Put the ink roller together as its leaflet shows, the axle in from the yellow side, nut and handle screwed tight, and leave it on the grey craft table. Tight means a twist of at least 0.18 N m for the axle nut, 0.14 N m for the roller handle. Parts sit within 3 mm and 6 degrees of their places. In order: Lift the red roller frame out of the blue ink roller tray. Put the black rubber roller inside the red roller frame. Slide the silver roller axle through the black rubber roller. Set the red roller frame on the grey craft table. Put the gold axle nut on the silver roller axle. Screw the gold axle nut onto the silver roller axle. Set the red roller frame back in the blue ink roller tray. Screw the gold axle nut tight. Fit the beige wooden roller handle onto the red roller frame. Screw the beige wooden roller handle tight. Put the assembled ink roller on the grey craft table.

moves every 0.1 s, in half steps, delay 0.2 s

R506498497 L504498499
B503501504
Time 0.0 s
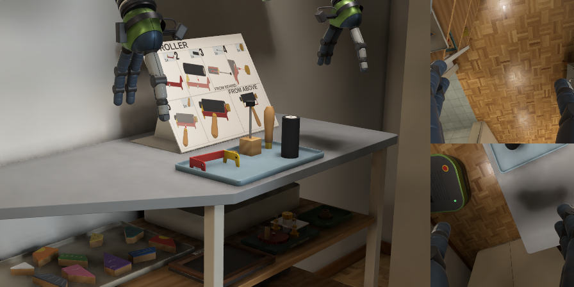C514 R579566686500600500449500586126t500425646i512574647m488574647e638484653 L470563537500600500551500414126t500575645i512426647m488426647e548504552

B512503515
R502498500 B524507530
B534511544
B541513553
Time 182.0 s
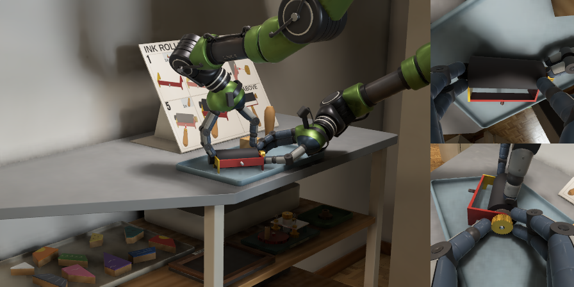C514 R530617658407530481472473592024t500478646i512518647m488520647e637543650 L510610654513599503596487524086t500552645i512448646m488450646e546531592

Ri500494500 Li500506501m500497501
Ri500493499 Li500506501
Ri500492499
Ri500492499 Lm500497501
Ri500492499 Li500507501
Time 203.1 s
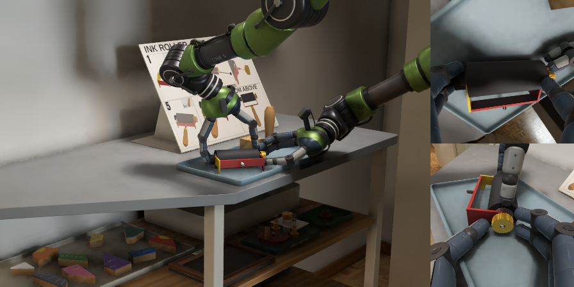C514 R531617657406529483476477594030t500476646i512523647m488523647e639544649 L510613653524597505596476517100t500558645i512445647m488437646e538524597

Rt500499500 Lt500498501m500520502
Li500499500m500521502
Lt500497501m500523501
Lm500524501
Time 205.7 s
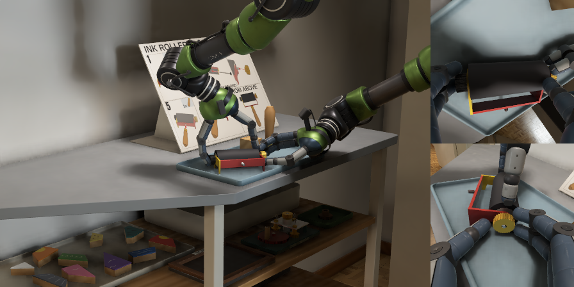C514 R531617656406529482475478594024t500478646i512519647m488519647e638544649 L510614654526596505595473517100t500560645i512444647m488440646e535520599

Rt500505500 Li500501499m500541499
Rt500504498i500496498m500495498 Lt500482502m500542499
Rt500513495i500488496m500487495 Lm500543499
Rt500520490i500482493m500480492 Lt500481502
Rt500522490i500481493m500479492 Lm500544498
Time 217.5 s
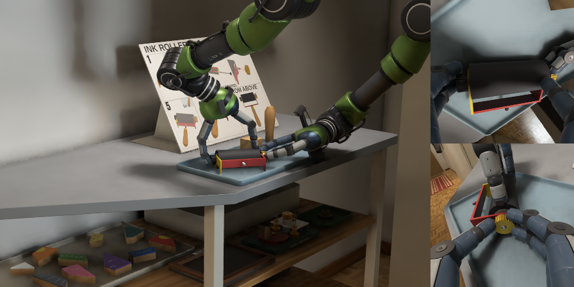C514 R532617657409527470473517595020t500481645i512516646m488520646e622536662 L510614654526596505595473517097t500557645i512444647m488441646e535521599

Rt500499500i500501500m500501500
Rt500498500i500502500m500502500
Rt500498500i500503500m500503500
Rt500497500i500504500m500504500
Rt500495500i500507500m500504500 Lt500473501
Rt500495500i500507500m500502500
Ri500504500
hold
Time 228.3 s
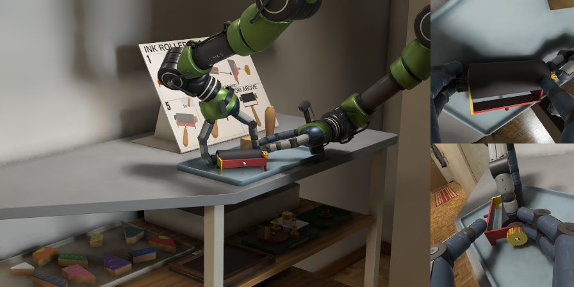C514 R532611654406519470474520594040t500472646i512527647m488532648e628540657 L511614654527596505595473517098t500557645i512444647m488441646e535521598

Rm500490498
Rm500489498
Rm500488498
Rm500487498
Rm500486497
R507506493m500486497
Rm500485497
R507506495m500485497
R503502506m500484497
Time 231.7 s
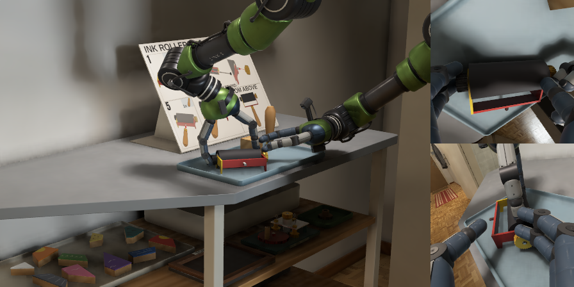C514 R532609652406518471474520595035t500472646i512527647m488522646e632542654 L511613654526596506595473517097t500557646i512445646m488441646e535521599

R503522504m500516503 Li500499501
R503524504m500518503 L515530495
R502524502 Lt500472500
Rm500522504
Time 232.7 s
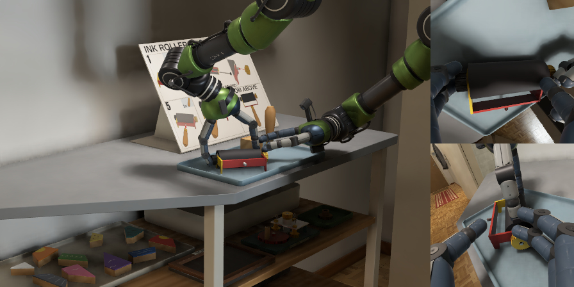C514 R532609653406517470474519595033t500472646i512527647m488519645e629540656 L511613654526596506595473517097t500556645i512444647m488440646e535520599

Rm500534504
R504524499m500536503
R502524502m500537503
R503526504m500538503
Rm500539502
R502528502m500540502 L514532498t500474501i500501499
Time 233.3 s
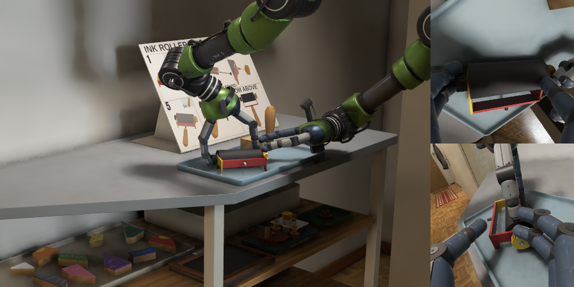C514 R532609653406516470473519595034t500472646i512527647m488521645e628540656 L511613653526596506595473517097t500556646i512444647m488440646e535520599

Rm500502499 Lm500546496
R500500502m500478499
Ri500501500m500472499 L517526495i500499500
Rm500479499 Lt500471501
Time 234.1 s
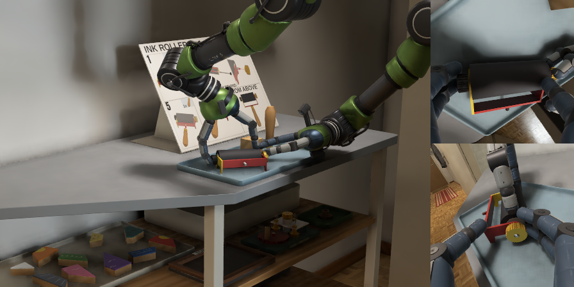C514 R532613654406519470475521594041t500472646i512526646m488535648e625538659 L511614654527596505595473517098t500558645i512444646m488442646e535521598

Rm500484497 Lt500471501
R504498499m500483496
R501498508m500482496 Lt500470501
R499496516m500481496
R499488516m500482496
R501478506m500485496
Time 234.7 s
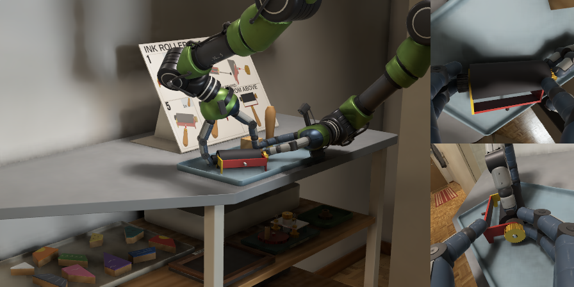C514 R532613655406519471475521594039t500472646i512526646m488530647e623537661 L511614654527596505595473517098t500558645i512444646m488442646e535521598

R507474493
R509474482m500494498 Lt500470500
R510480474m500498499
R507490472m500504501
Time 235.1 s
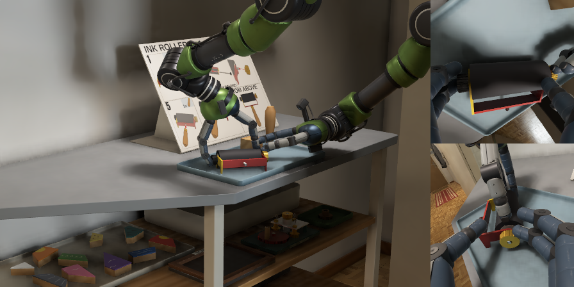C514 R532609656407519470474521594031t500472646i512526646m488515643e630541656 L511614654527596505595473517098t500558645i512444646m488442646e535521598

R506500479m500509503
R504506489m500510503
R503510495m500508502
R502512500
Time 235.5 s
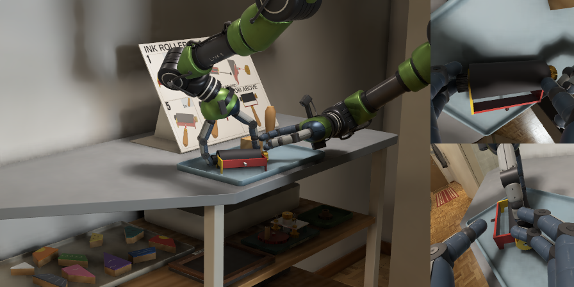C514 R533608652406519470474521594035t500472646i512526646m488522646e634543652 L511614654527596505595473517098t500558645i512444646m488442646e535521598

R502514502
R502518502m500504501
R502522502m500506502
R502524502m500508502
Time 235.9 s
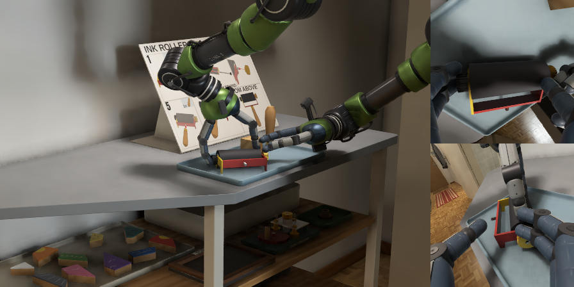C514 R533609652406518470474521594035t500472646i512526646m488522645e632542653 L511614654526596506595473517098t500557645i512444646m488441646e535521599

R502526502m500510503 Lt500471501
R502528500m500514503
R504528497m500517504 L513530496t500472501
Rm500521505 Li500501501
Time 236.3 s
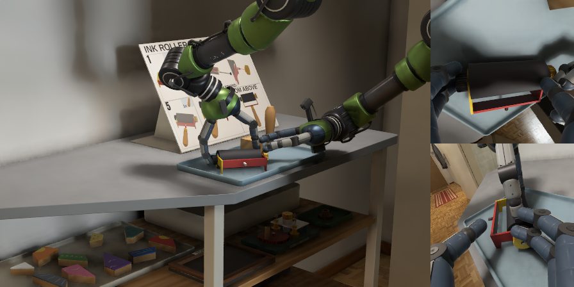C514 R532609653406517471474519595032t500472646i512526646m488516644e630541655 L511613654526596506595473517097t500556645i512444646m488441646e535520599

Rm500524505 Lm500546496
Rm500527505
Rm500529505 L512532498t500473501
Rm500532505
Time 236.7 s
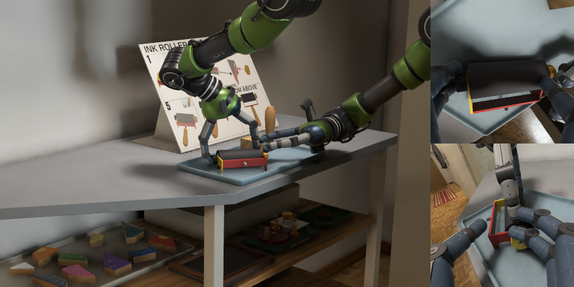C514 R532610653406517471474518595031t500472646i512526646m488515643e629540656 L511613653526596506595473517097t500556645i512444647m488440646e535520599

Rm500534505
Rm500536505
Rm500538505
Rm500539505
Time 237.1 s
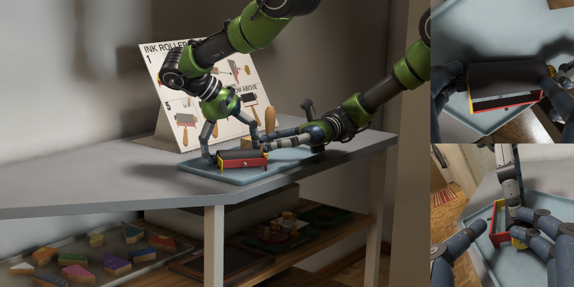C514 R532610653406517471474518595032t500472646i512526646m488516643e630541655 L511613653526596506595473517097t500556645i512444647m488440646e534520599

R503522495m500541504 Li500500499
R505516493m500543503 Lt500474501
R503508491m500544502
R501502496m500542501 Lt500474502
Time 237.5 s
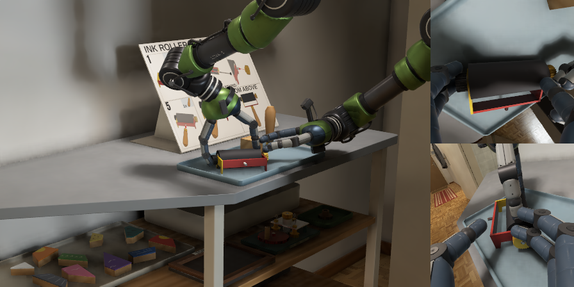C514 R533609652406517471474518595033t500472646i512526646m488519645e631541654 L511613653526596506595473517097t500556645i512444647m488441646e534520599

R500494500m500540500
R501488504
R511472506m500494500 L515530495
R527468505m500473500 Lt500471501
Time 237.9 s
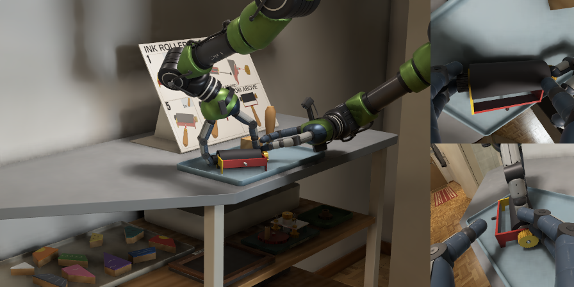C514 R533608651406519470474521594054t500472646i512526646m488560648e635543652 L510614654527596505595472517098t500559646i512444646m488443646e534520599

R544464508m500469500 Lt500470501m500543497
R553464513m500478498 L517526495
R541474511 Lt500470501
R521488506 Lm500543497
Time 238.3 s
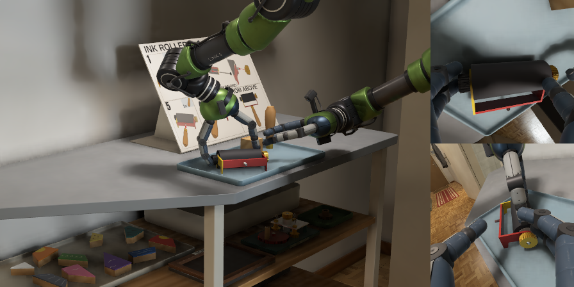C514 R538603652407519470474521594041t500472646i512526646m488534648e645545647 L511614654527596506595472517098t500559646i512444646m488443646e535521599

L516528497t500470500
Rm500499500
Lt500469500
L515528495m500543498
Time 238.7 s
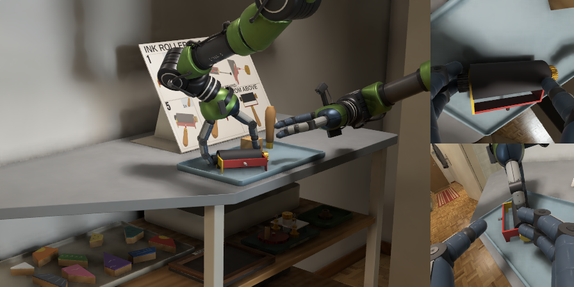C514 R542601653407519470474521594037t500472646i512526646m488527647e648546645 L511614654527596505595473517098t500558645i512444646m488443646e535521599

R500500502500500498500t500501500 Lt500473502i500496500m500539500
R500494510501502492500t500504499i500498500m500497500 L515524495t500483506i500488501m500534504
R497484519499506484500t500501500i500500501m500499500 L515520495t500490508i500483501m500524509
R497474529499510474500i500499500m500499500 L517518495t500492507m500521508
R497468537500514467500 L517516495t500494505i500493500m500518507
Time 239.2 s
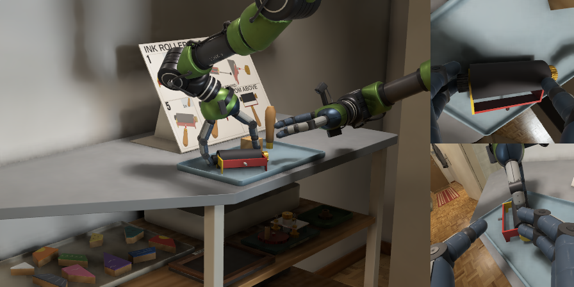C514 R542600654407522471475522594034t500474645i512526646m488526647e649546644 L511613654527596505595473517103t500559647i512436647m488442648e536522598

R498464543499516462500 L520514496t500500502m500514504
R496464545499516460500 L520508496t500503501m500511503
R496466545499516460500 L516502497t500504499m500507501
R494468546499516460500 L510492498499500508500t500505498m500504500
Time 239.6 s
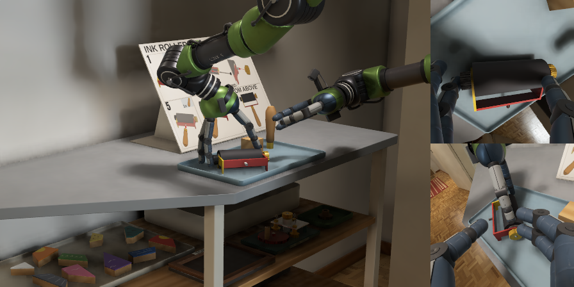C514 R541594662412544479490527596034t500474646i512525646m488525647e653546641 L511612653527596505595473517111t500564651i512426647m488445654e538524596

R494472546499518460500 L503480504503496516500t500506497m500496498
R494474546500518457500 L497472507505492528500t500507497m500494498
R494480544500516457500 L502472498504492534500t500507497m500488496
R494482544500516457500 L511482484502496532500m500484495
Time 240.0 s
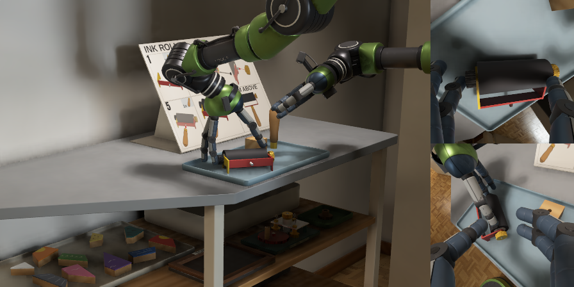C514 R540590670423562486505528596034t500474646i512525646m488525647e651546643 L512611654521598506596478518116t500569649i512426647m488445653e545531592

R492486544498516458500 L520490476499502529500t500503498m500486495
R492488546498518458500 L522494474498504523500m500490496
R492492546500516457500 L522494474496506513500
R492494546500516457500 L524496473493508505500
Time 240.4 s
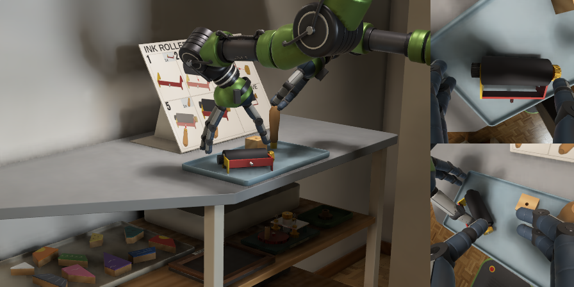C514 R539587678441580493522525594034t500474646i512525646m488525647e644545648 L513607652502600507598497520126t500574646i512426647m488430648e557538583

R492498544500516457500 L517498481
R492500546500516457500 L510500488
R492504544500516457500
R490506545500516457500
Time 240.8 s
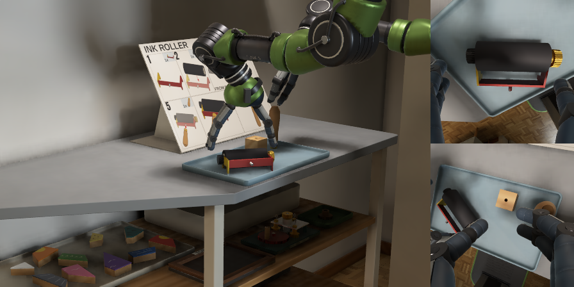C514 R537587687466594498538516591034t500474646i512525646m488525647e634542655 L517607647498600504599501516126t500575646i512426647m488426647e560540580

R491510542499516460500
R493510538500514464500
R495508531501512471500
R498504523500508480500
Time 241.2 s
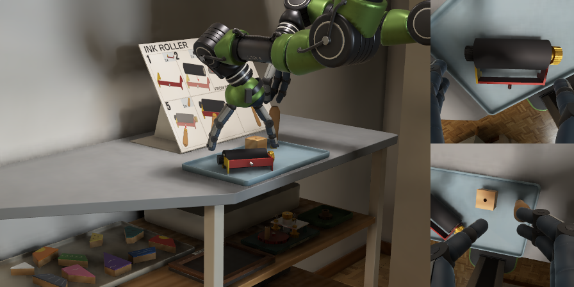C514 R536589695491600499549505587034t500474646i512525646m488525647e622536662 L517607647498600504599501516126t500575646i512426647m488426646e560540580

R500502512
hold
hold
hold
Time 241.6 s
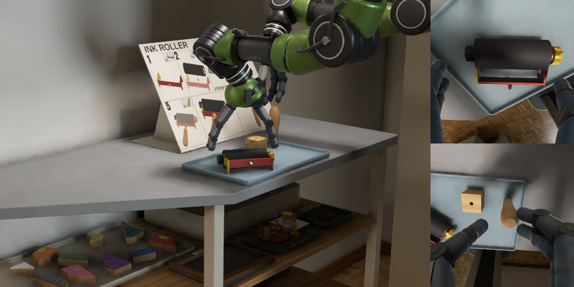C514 R536590699500600499553501585034t500474646i512525646m488525647e617533665 L517607647498600504599501516126t500575646i512426647m488426646e560540580

hold
hold
hold
R502498498
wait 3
R516500499502500500500 L506500501502500498500
R527500501 L511504502503500495500
R527504501 L511508502
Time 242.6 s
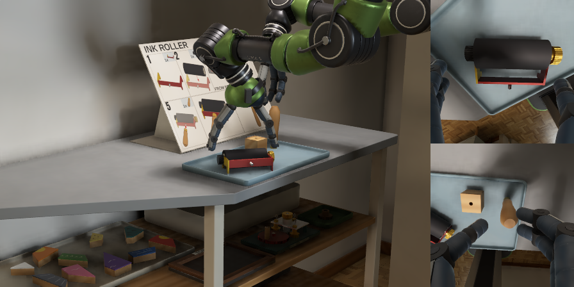C514 R536590698500600500553500585034t500474646i512525646m488525647e617533665 L517607647499600504599501516126t500575646i512426647m488426646e560540580

R514508501 L508514501
R506520499 L504520501
R502530500 L502526502
R500534500 L500530500
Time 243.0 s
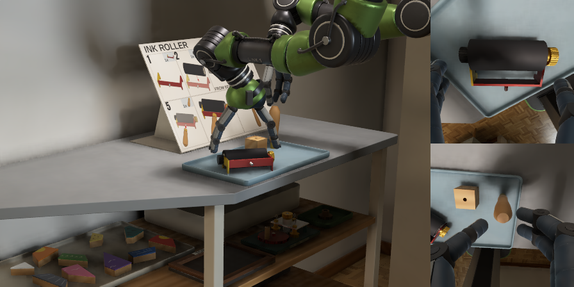C514 R539591699500600500553500585034t500474646i512525646m488525647e620535664 L518609648500600505599499516126t500575646i512426647m488426646e560540581

R500534500 L502530500
R502530498 L502526500
R504526497 L502520500
R504516497
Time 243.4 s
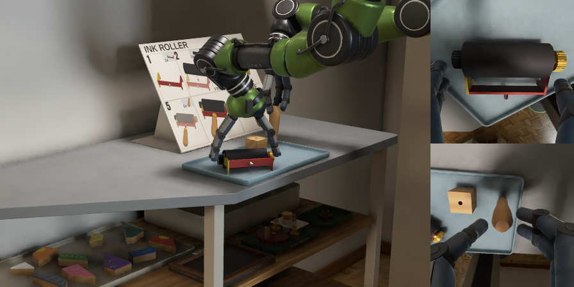C514 R539597699500600500553500585034t500474646i512525646m488525647e619534664 L518614648501600505599499516126t500575646i512426647m488426646e559540582

hold
hold
hold
Lt500496500i500504500m500505500
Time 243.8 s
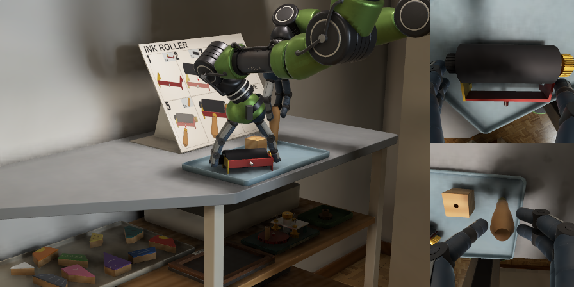C514 R539600699500600500553500585034t500474646i512525646m488525647e619534664 L518616648500600505599499516126t500573646i512428647m488429647e559539582

Lt500495500i500505500
Lm500505500
Lt500496500i500503499m500505500
Lt500501500i500503499m500505500
Li500504500m500505500
Li500499500m500504500
Lm500504500
Lm500504500
Lm500504500
Lm500504500
Lm500504500
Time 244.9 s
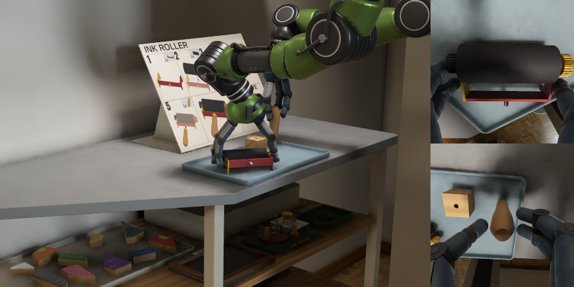C514 R539600699500600500553500585034t500474646i512525646m488525647e619535664 L518616648500600505599499516118t500572646i512431646m488443647e559539582

Lm500505500
Lm500505500
Lm500505500
Li500501500m500501500
Lt500490503i500508502m500507501
Lt500479505i500516504m500515501
Lt500472505i500521504m500521500
Lt500474504
Li500521503m500521499
Lm500522499
hold
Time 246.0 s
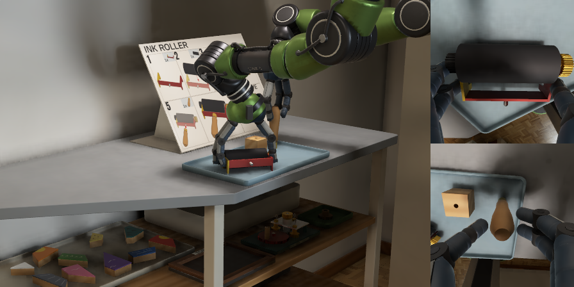C514 R539600699500600500553500585034t500474646i512525646m488525647e619534664 L518616648500600505599499516110t500567647i512434647m488447647e559539582

hold
Rt500505500i500495500m500495500
hold
Rt500505500m500495500
Rt500505500i500495500m500495500
Rt500505500i500495500m500495500
Rt500505500i500495500m500495500
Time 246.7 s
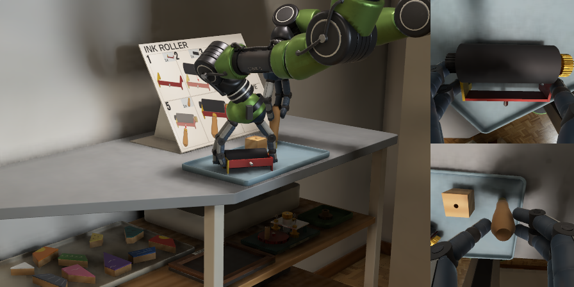C514 R539600699500600500553500585024t500479646i512520646m488520647e619534664 L518616648500600505599499516110t500567647i512434647m488447647e559539582

Rt500502500i500499500m500499500
Rt500508497i500495498m500495498
Rt500514494i500490496m500490496
Rt500518492i500486495m500487495
R502488498
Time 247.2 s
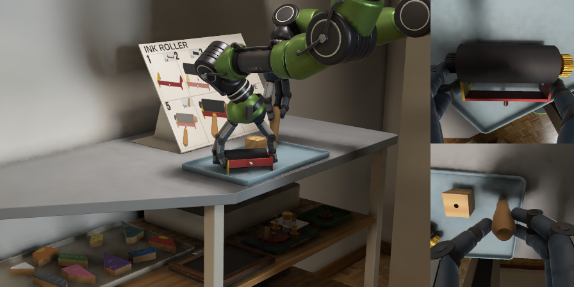C514 R539600699500600500553500585020t500481646i512519647m488518647e619534664 L518616648500600505599499516110t500567647i512434647m488447647e559539582

R500468498i500486495m500486495
R500454498
R502452498
R502462500
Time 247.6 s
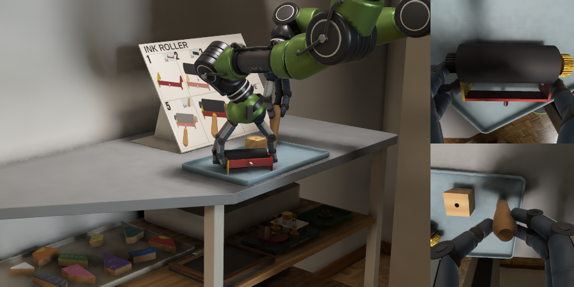C514 R539597699500600500553500585018t500483645i512519647m488518647e620535664 L518616648500600505599499516110t500567647i512434647m488447647e559539582

R502478500
hold
hold
hold
